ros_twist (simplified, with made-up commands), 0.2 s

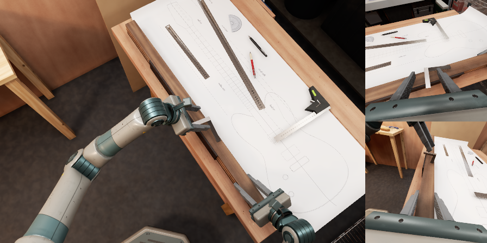R 491 -269 48, 56 56 -61, 71 -71 0, 46. L 679 -75 105, 35 -54 -76, -82 -58 3, 72. Camera 279 -83 1086, 35 7 -93, 21 -98 1

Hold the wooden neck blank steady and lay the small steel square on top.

right_twist: {linear: {x: 0.000, y: 0.000, z: 0.000}, angular: {x: 0.00, y: 0.00, z: 0.00}}
right_gripper: {position: 0.036}
left_twist: {linear: {x: -0.057, y: 0.083, z: 0.194}, angular: {x: 0.00, y: 0.00, z: 0.00}}
left_gripper: {position: 0.107}
